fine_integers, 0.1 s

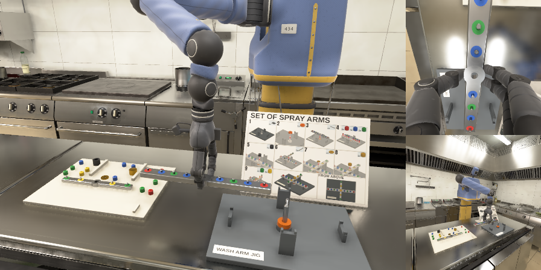R 844 -323 154, 0 0 -100, -100 8 0, 35, tips 0 -29 176, 15 29 178, -15 28 178. Base. Camera 1563 -193 565, -92 -17 -36, -18 98 0
84421,-32281,15419,-21319,23062,81,3546,0,-2948,17603,1517,2855,17799,-1517,2842,17772,0,0,0

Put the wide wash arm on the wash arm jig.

84772,-26882,16012,-21508,22878,96,2080,0,-111,16438,1517,455,17003,-1517,635,17059,6,19,-2
